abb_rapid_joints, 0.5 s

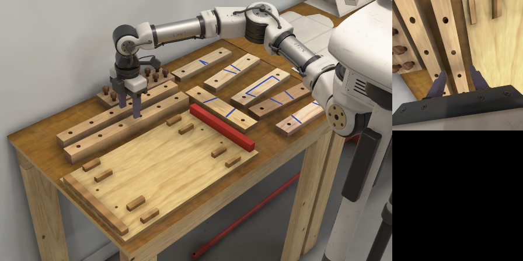R joints 15 102 -99 78 -77 83 -29, 793 241 85, 0 0 -100, -100 0 0, 54. Torso joints 614. Base. Camera -199 969 994, 55 -55 -63, -69 -72 4
MoveAbsJ [14.9,101.7,-99.5,78.0,-76.6,83.4,-28.6], vmax, fine, tool0;
g_MoveTo 54.1;
Set_torso [614.0];
Set_base [0.0,0.0,0.0];

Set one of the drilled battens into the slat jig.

MoveAbsJ [14.9,99.6,-101.1,78.1,-78.2,81.3,-28.1], vmax, fine, tool0;
